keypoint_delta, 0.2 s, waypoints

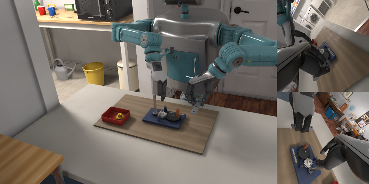R 55 489 856, 1 100 0, 11 0 -99, 12, tips 15 28 124, 15 66 126, 7 43 74. L 192 508 820, -8 99 -15, 89 0 -45, 13, tips 15 -31 124, 20 -58 126, 4 -59 125. Base. Camera 614, -4 48 88, 100 7 0

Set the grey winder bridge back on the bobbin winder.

R490459518502500496497501505t500500500i500500500m500500500 L489497506488499505511499494t502482494i500512495m500506497
